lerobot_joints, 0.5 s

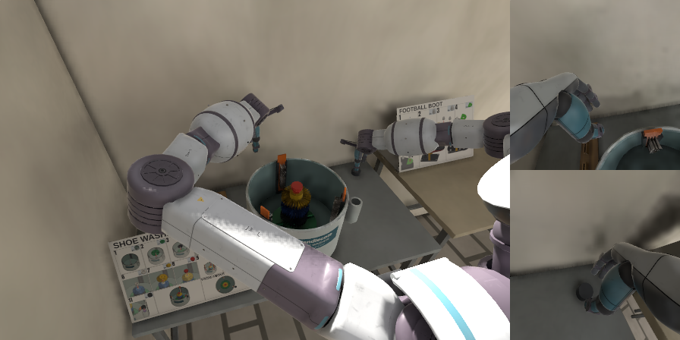R joints 114 35 -115 77 53 -68 105, 897 -295 71, 0 -1 -100, 70 -72 1, 60, tips 21 18 153, 34 98 155, 9 98 154. L joints 139 50 -116 96 72 -57 72, 855 266 351, 2 -13 -99, -97 -26 1, 41, tips 21 -27 153, 34 -89 154, 9 -89 154. Torso joints 444. Base. Camera -14 474 1021, 72 -18 -67, -27 -96 -3
{"right_j1.pos": 113.5, "right_j2.pos": 35.0, "right_j3.pos": -114.8, "right_j4.pos": 76.7, "right_j5.pos": 52.8, "right_j6.pos": -67.8, "right_j7.pos": 104.5, "right_grip.pos": 50, "right_thumb_x.pos": 21.2, "right_thumb_y.pos": 18.0, "right_thumb_z.pos": 152.8, "right_index_x.pos": 33.9, "right_index_y.pos": 98.0, "right_index_z.pos": 154.6, "right_middle_x.pos": 8.5, "right_middle_y.pos": 98.0, "right_middle_z.pos": 154.3, "left_j1.pos": 139.0, "left_j2.pos": 49.5, "left_j3.pos": -115.9, "left_j4.pos": 96.5, "left_j5.pos": 71.7, "left_j6.pos": -57.2, "left_j7.pos": 72.1, "left_grip.pos": 35, "left_thumb_x.pos": 21.2, "left_thumb_y.pos": -27.2, "left_thumb_z.pos": 152.7, "left_index_x.pos": 34.1, "left_index_y.pos": -88.6, "left_index_z.pos": 154.4, "left_middle_x.pos": 9.3, "left_middle_y.pos": -88.8, "left_middle_z.pos": 154.0, "t1.pos": 443.6, "forward.pos": 0.0, "left.pos": 0.0, "turn_left.pos": 0.0}

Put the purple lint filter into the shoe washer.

{"right_j1.pos": 113.5, "right_j2.pos": 35.1, "right_j3.pos": -114.8, "right_j4.pos": 76.7, "right_j5.pos": 52.8, "right_j6.pos": -67.8, "right_j7.pos": 104.5, "right_grip.pos": 50, "right_thumb_x.pos": 20.8, "right_thumb_y.pos": 17.7, "right_thumb_z.pos": 152.8, "right_index_x.pos": 33.9, "right_index_y.pos": 97.9, "right_index_z.pos": 154.6, "right_middle_x.pos": 8.5, "right_middle_y.pos": 97.5, "right_middle_z.pos": 154.2, "left_j1.pos": 137.8, "left_j2.pos": 51.0, "left_j3.pos": -118.2, "left_j4.pos": 87.3, "left_j5.pos": 69.7, "left_j6.pos": -60.5, "left_j7.pos": 74.3, "left_grip.pos": 37, "left_thumb_x.pos": 21.3, "left_thumb_y.pos": -25.6, "left_thumb_z.pos": 152.8, "left_index_x.pos": 34.0, "left_index_y.pos": -89.5, "left_index_z.pos": 154.3, "left_middle_x.pos": 9.3, "left_middle_y.pos": -90.2, "left_middle_z.pos": 154.0, "t1.pos": 444.0, "forward.pos": 0.1, "left.pos": -0.1, "turn_left.pos": 0.0}
